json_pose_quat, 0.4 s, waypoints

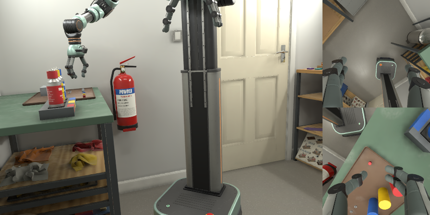R 319 -488 987, 0 -1 -100, 100 -10 0, 39, tips 0 -29 146, 12 28 146, -12 28 147. L 596 232 1135, 0 0 -100, 0 -100 0, 126, tips 0 75 145, 12 -74 147, -12 -74 147. Base. Camera 1282 506 1058, -86 -48 -20, -47 88 -6
{"right": {"position": [0.319, -0.488, 0.987], "rotation": [0.005, 0.741, 0.672, -0.005], "gripper": 0.039, "thumb": [0.000, -0.029, 0.146], "index": [0.012, 0.028, 0.146], "middle": [-0.012, 0.028, 0.147]}, "left": {"position": [0.596, 0.232, 1.135], "rotation": [0.000, -1.000, 0.000, 0.001], "gripper": 0.126, "thumb": [0.000, 0.075, 0.145], "index": [0.012, -0.074, 0.147], "middle": [-0.012, -0.074, 0.147]}, "base": [0.000, 0.000, 0.000]}

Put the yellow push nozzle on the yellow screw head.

{"right": {"position": [0.240, -0.546, 0.918], "rotation": [0.015, 0.708, 0.706, 0.003], "thumb": [0.000, -0.029, 0.145], "middle": [-0.012, 0.027, 0.147]}}
